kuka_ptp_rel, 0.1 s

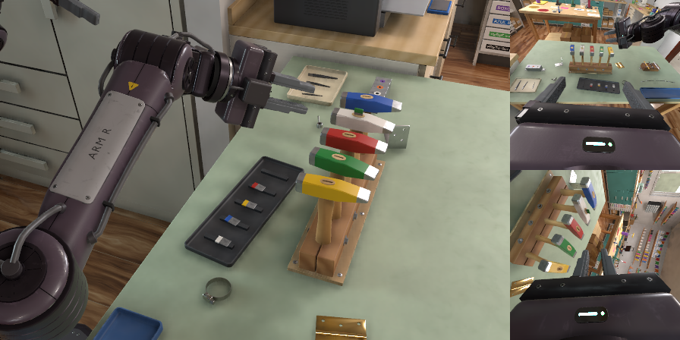R joints 64 49 -56 111 -49 -58 10, 653 -177 283, 90 -3 -43, 42 19 89, 22. L joints 17 44 21 144 -81 -5 -87, 432 139 346, 64 -67 -38, -72 -69 0, 110. Torso joints 708. Camera 366 -808 716, 24 73 -64, 94 -34 -3

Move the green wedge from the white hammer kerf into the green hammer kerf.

R: PTP_REL {A1 -1.36, A2 -4.05, A3 2.75, A4 -2.66, A5 -2.47, A6 -3.20, A7 5.63}
